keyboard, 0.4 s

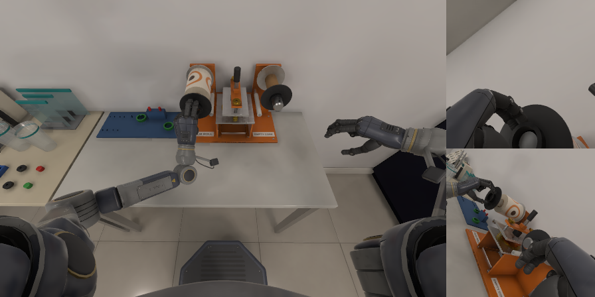R 353 408 314, -36 88 30, -67 -47 57, 60, tips 15 9 124, 24 84 125, 6 84 125, -10 40 66, -22 39 60. L -104 419 475, 8 1 100, 0 100 -1, 44, tips 15 -15 124, 24 -75 125, 6 -75 125, -10 -42 56, -22 -42 51. Base. Head 0 54. Camera 670, 0 81 58, 100 0 0

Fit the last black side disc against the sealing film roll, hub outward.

R> x1 L> r1 w27 x15
